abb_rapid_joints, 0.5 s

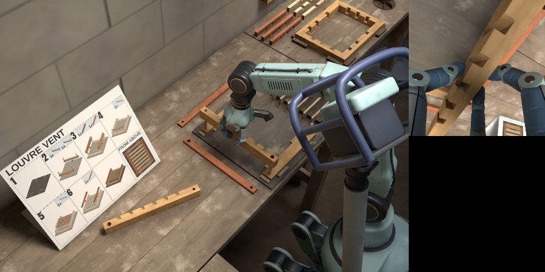R joints -10 -4 103 0 66 -76, 412 74 104, 1 5 -100, 8 100 5, 26, tips 0 -25 147, 15 11 145, -16 12 144. Torso joints 54. Base. Camera -83 853 1260, 39 -49 -78, -78 -63 0
MoveAbsJ [-9.9,-3.7,102.9,0.3,66.3,-76.2], vmax, fine, tool0;
g_MoveTo 26.0;
Set_thumb [0.0,-24.9,146.7];
Set_index [14.8,11.2,144.7];
Set_middle [-15.8,11.6,144.1];
Set_torso [54.4];
Set_base [0.0,0.0,0.0];

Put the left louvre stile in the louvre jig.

MoveAbsJ [-9.8,-3.1,104.5,0.3,64.0,-76.2], vmax, fine, tool0;
g_MoveTo 11.1;
Set_thumb [0.0,-18.4,144.2];
Set_index [13.0,8.0,143.1];
Set_middle [-14.0,8.2,142.9];
